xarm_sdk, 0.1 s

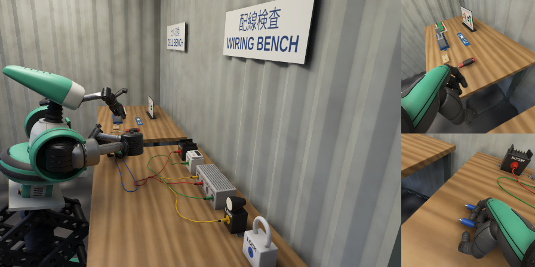R 397 237 -4, 9 41 -91, 98 -20 0, 14, tips 18 26 106, 17 67 107, 6 43 74, -10 40 66, -21 39 59. L 512 406 173, 40 -15 -90, -34 -94 0, 15, tips 17 -26 107, 17 -68 108, 6 -44 74, -10 -40 66, -21 -39 59. Base. Camera -32 -1244 625, 54 79 -30, 84 -55 5
right.set_servo_cartesian([397.3, 237.4, -3.9, 179.7, -25.1, 78.4])
right.set_gripper_position(126)
right.move_thumb(17.9, 26.1, 105.9)
right.move_index(17.4, 67.4, 107.3)
right.move_middle(6.3, 43.3, 74.2)
right.move_ring(-9.6, 40.3, 66.0)
right.move_little(-21.5, 39.4, 59.1)
left.set_servo_cartesian([512.2, 406.2, 172.5, 179.9, -25.3, -19.6])
left.set_gripper_position(132)
left.move_thumb(17.0, -25.8, 106.7)
left.move_index(17.2, -67.9, 107.7)
left.move_middle(6.1, -43.6, 73.7)
left.move_ring(-9.5, -40.3, 66.0)
left.move_little(-21.4, -39.2, 59.2)
base.move(0.0, 0.0, 0.0)

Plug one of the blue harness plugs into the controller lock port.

right.set_servo_cartesian([397.5, 237.2, -5.1, 179.7, -25.0, 78.3])
right.set_gripper_position(131)
right.move_thumb(17.4, 26.0, 106.2)
right.move_middle(6.3, 43.5, 73.6)
right.move_ring(-9.7, 40.1, 65.5)
right.move_little(-21.3, 39.4, 59.2)
left.set_servo_cartesian([512.6, 406.2, 172.3, 179.9, -25.3, -19.6])
left.set_gripper_position(136)
left.move_thumb(17.0, -25.7, 106.7)
left.move_index(17.3, -67.5, 107.9)
left.move_middle(6.2, -43.7, 73.3)
left.move_ring(-9.6, -39.5, 65.5)
left.move_little(-21.4, -39.0, 59.2)
